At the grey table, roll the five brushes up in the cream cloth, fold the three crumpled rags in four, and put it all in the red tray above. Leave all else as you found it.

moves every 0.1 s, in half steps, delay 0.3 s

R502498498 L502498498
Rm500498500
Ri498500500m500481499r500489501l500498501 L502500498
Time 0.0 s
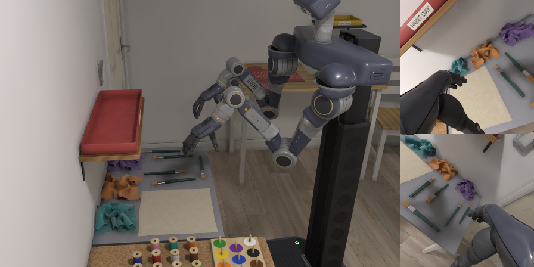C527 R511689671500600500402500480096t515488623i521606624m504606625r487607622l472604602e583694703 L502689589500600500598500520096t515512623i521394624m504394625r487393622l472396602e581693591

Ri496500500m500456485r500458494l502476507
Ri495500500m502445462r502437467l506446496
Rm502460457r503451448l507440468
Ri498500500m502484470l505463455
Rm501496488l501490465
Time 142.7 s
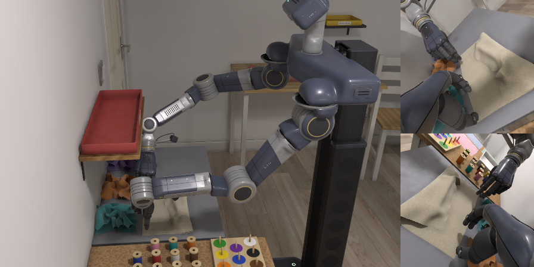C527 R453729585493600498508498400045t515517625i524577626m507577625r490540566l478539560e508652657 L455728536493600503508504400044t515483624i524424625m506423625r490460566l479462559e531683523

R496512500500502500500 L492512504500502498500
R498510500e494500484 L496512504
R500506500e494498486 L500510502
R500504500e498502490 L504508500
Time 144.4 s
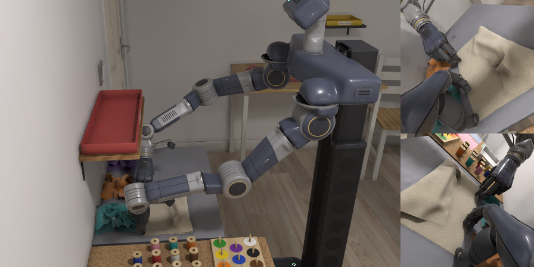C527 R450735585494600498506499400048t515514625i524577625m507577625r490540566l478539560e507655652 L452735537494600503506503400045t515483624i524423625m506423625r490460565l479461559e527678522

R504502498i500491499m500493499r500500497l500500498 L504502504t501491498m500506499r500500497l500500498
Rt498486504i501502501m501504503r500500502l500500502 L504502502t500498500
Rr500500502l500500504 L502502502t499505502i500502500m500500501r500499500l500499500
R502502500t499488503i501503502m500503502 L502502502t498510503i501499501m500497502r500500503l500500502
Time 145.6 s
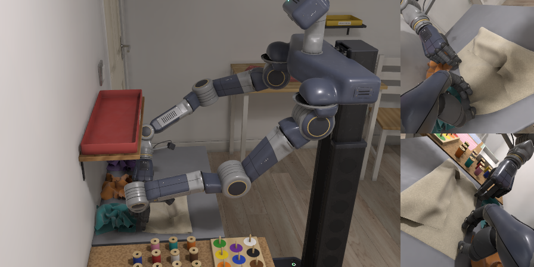C527 R450735583494600498506498400019t515532623i524566625m506566625r490540564l479539558e507656651 L452735540494600504506504400024t515471624i524433625m506433626r490460566l478461559e527678523

Ri501506502r500501503l500499503 Lt500500501i500501500m500500501r500500497l501499498
Ri501507502 Lt499505502m500498501r500500497l500500498
R502502500t499491501r500500502 Lm500499501r500500497l500500498
Rt499491501i501506501 Lt500503501r500499498
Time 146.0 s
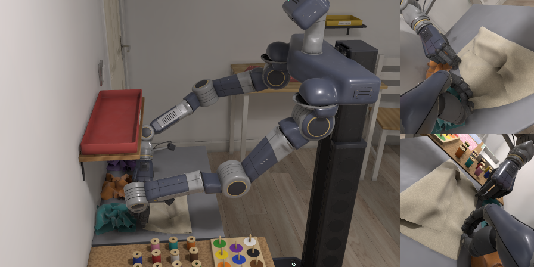C527 R450735582494600498506498400007t516540622i523562624m506562624r490540562l479540556e507656650 L452735540495600504506504400008t516460621i523436624m506438623r490460563l479460557e527678523

Rt500491501 Lt500503501i500499501r499499500
Rt500492501i501506501 Lt500503501l500500501
R502500500t500493501 Lt500504501m500499500r500500502l500500502
R502496500t500493501 L504504500t500505501i501500500m500500501r500501506l500501505
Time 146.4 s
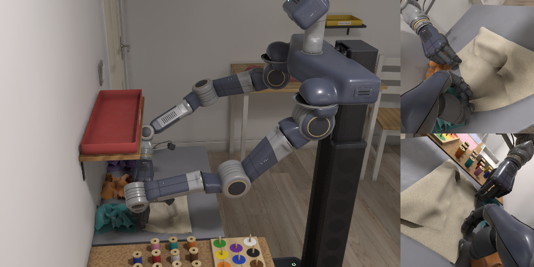C527 R450735583494600498506498400021t515530624i523565625m506566625r491540566l479539559e507656650 L452735540494600504506504400013t515464623i523436624m506436625r490459560l479460554e527678523

R502492500t500495501i501503501 L504504502t500506501r500500503l500500502
R502488502t500496501i500501500m500503500 Lt500504501i501501500m500502500r500500504l501501503
Rt500501500i499498499 L504504502t500498500i500501500m500502499r500500501
R504496502i499500499m500504500 L504504502t501490498i499504499m500505498r500500499l501500499
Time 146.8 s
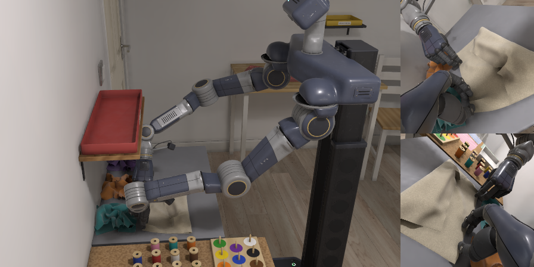C527 R450735582494600498506498400030t515523624i524570626m506566625r491540566l479539559e507655651 L451735540494600504506504400015t516466623i523436625m506436625r490460564l478461558e527678523

R504498504 L504504504t501482494i499508497m499508496r500500497
R504498504t500499500i500502500m500503500 Lt502483494i499508498m499508497r500500497l501500497
R504498504498500500500t500498500i500503500m500503500 Lt501489496i499506499m500506498r500500497l500500498
R504498504i500502500m500502500 L504500502r500500497l500500498
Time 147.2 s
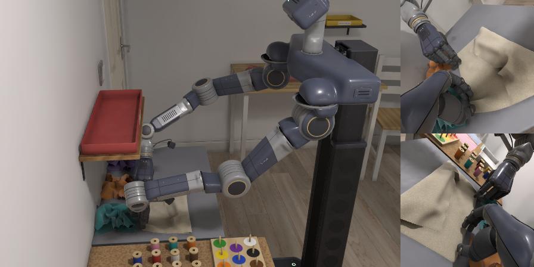C527 R451733583494600498506498400032t515523625i524570625m506570625r491540566l479539559e507655652 L451735541495600504506504400007t516461623i523439624m506440624r490460564l479461558e527679524

R506498504t500497500i500503500m500503500 L504502504t501491496i499506498r500500497l500500498
R506498504498500500500m500502500 L504502504t501490496i499507498m500503499r500500497l501499498
R504500504t500496500i500504500m500504500 L504502504l500499498
R504500504t500498500i500501500m500501500 L504502504i499508498r500499498l500499498
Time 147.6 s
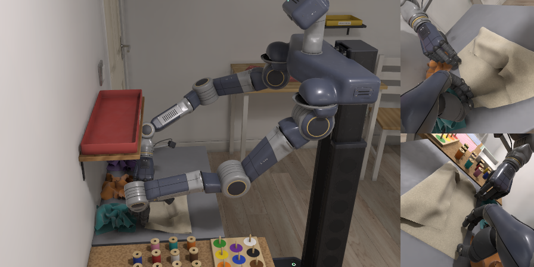C527 R451733584494600497506497400036t515521625i524573625m506573625r491540566l479539559e507655653 L451735541495600504506504400000t516455621i523442624m506446622r490460561l479461555e527679524

R504498504t500495500i500504500m500504500 L502502504t501489496r500499498l500499498
R506498504498500500500 L502502504m499503500
R504502504 L504502504i499508497m499503499r499499499l500499499
R502504502 Lt501488495m500504499
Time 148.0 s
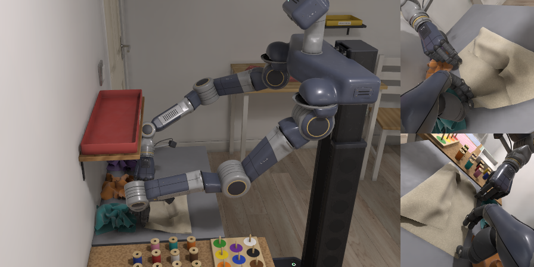C527 R451733585494600496506497400043t515518625i524576625m506576625r491540566l479539559e508655654 L451735542495600504506504400000t516455621i523442624m506447622r490460558l479460553e527679524

R502504500 Li498509497r500499499
R502506500 Lr500499499
Lm500504498
R502504500 Lr500499499
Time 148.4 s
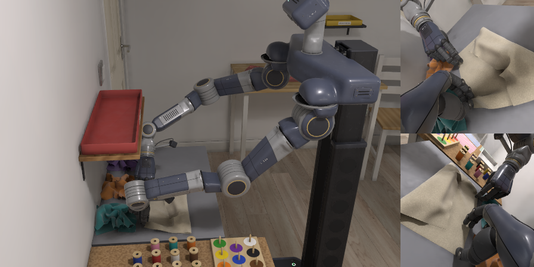C527 R452734585495600495506496400049t514514625i524579625m506579625r491540566l479539559e508656655 L451735542495600504506504400000t516454621i524442624m506448622r490458557l478458551e527679524

hold
R502506500 Lt502487495i499509497
Rt501500500
hold
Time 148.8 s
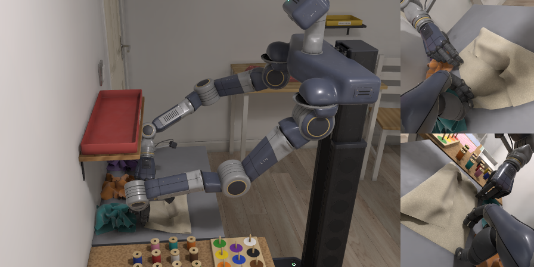C527 R452735585494600496505496400050t515514625i524579625m506579625r491540566l479539559e508657655 L451735542495600504506504400000t515455621i523443625m506448623r490457556l478458551e527679524

Li498510497
Lm499505498
Rt500502500i500499500m500499500 Lt501487494
Rt500505500i500498500m500498500r500500499
R504506498t500502500r499500500 Lt501486494i498510496
R504506496t500505500i500498500m500498500
Rt500502500m500498500
R504506494t500504500
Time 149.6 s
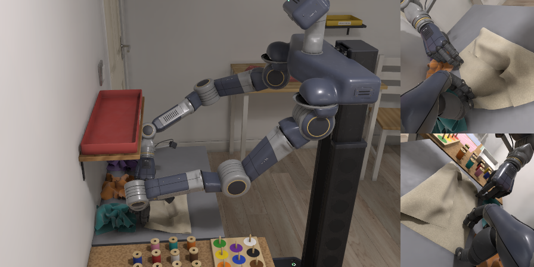C527 R452735585494600496505496400048t515515624i524577625m506577625r490540566l479539559e508657654 L451735542494600504506504400000t516455622i524443625m506449623r490457556l478458551e527678524

Rt501511499i500496500m500496499r500501498l500501498
Rt500505500m500497500r501500500l501500500
R504506496t501505500i500496500m500496500r500500501
R504504494i500499500m500499500r500500501l500500501
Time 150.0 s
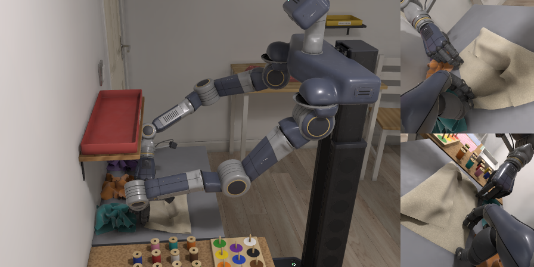C527 R452735585494600496505497400044t514516624i524575625m506575625r490540565l478539559e508657654 L451735542494600504506504400000t516454622i524443625m506449623r490457556l478458551e527678524

Rt501510499i500496500m500497499r500500498l500501499
R504506494t501505500i500498500m500498500r500500501l500500501
Rt501502500m500499500r500500501
R504504496t501509498i499495499m500495499r500500499l500500499
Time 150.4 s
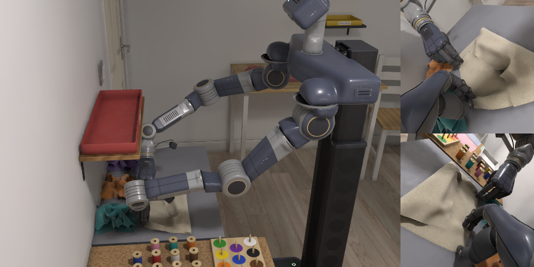C527 R452735584494600496505496400038t514519624i524572625m506572625r490540566l479539559e508657654 L451735542494600504506504400000t516454622i524443625m506449623r490457556l478458551e527678524

R504504496t502518496i499491498m500491498r500500497l501500497
R504504496t502520495i499490498m500490497
R504502496t502514496i499492498m499492498r500500497l501501497
Rt501507498i500495499r500500497l501500497
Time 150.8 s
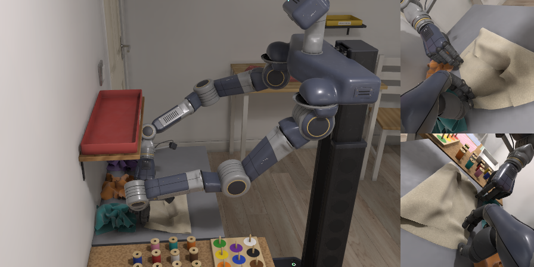C527 R452735584494600496506496400019t515531622i523565624m506566624r490540564l479539558e508657653 L451735542495600504506504400000t516454622i524443625m506449623r490457556l478458551e527678524

Rt500499501i500498500m500499501r500500497l500500498
Rt499495503i501500501m500501502r500500497l500500498
Rt499493503l500500498
Rr500501498l500501498
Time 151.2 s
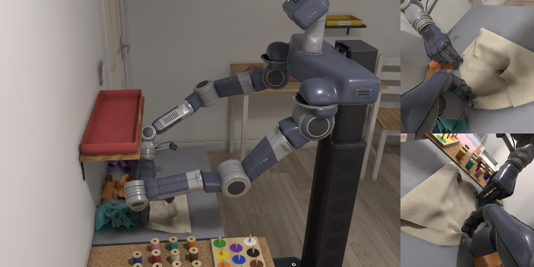C527 R452736583495600495506496400000t517543619i523559623m506558622r490540561l479539555e508657653 L451735542495600504506504400000t516454622i524443625m506449623r490457556l478458551e527679524

Rt499494502i500501501
Rm501500501r500501500l500501500
Rt499494502i500501501m501501501r500501501l500500501
R502502500t499494502i500502501m500502501r500500503l501498502
R502502498t499493502i500503500m500503500r500499504l500499505
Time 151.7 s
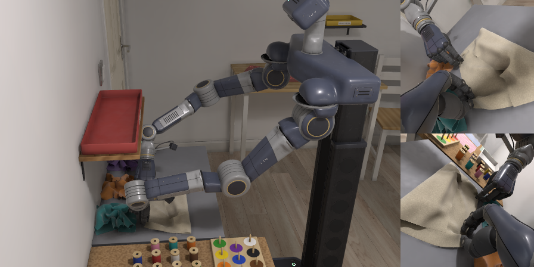C527 R452735583495600495506495400006t516538622i523559625m506559624r490541558l479540553e508657653 L451735542494600504506504400000t516454622i524443625m506449623r490457556l478458551e527679524

R502502498t500495502i500501500m500501500r500499507l500499506
R502502498t500498501i500499500m500498500r500500504l500500504
R502502498t500504499i500495499m500495499r499501500l501500500
R502504498t500496501i501500500m500500501r500500499l500500499
R502504496t500499501i501500500m500499500r500500501l500500501
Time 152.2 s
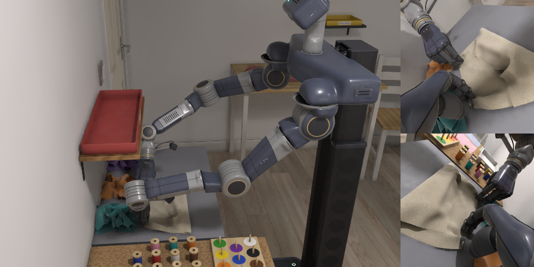C527 R452735582495600495506495400010t515536623i523561625m506562625r491540563l479539558e508657653 L451735542494600504506504400000t516454622i524443625m506449623r490457556l478458551e527679524

R502502494t500495502i500502501m500500501
hold
R502504496t500504499i499497499m500497499l500500499
Rt499503501i500495500m500495500l501500500
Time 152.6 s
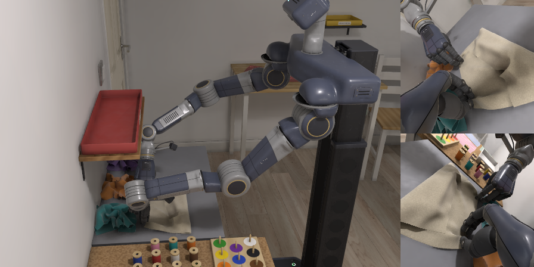C527 R452735582494600495506496400008t515536623i524560625m506560625r490540564l479539558e508657652 L451735542494600504506504400000t516454622i524443625m506449623r490457556l478458551e527679524

Rm500495500
Rt500502501i500497500m500496500l500500501
R504504498t500504500i500495500m500495500
Rt500505500i500495500m500495500
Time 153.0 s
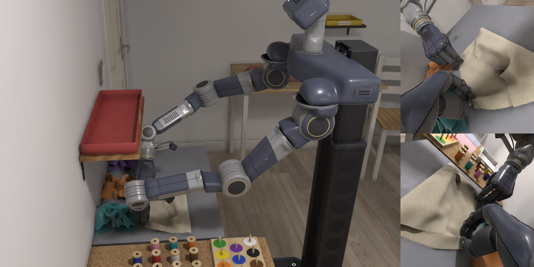C527 R452735581494600495505496400003t515538624i524557625m506555625r490540566l479539559e508657652 L451735542494600504506504400000t516454622i524443625m506449623r490457556l478458551e527678524

Rt500505500i500495500m500495500
Rt500506500i500495499m500496500
Ri500495498
Rt501506498i499497499m499496498l500500499
